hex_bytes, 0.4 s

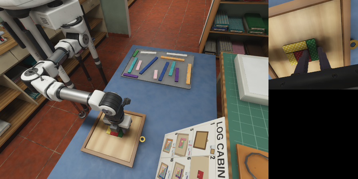R -114 599 255, 0 100 0, 96 0 -29, 24. Base. Camera 638, -7 77 64, 100 9 0

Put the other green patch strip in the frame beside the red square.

82D7FA766800800800BE7800800800
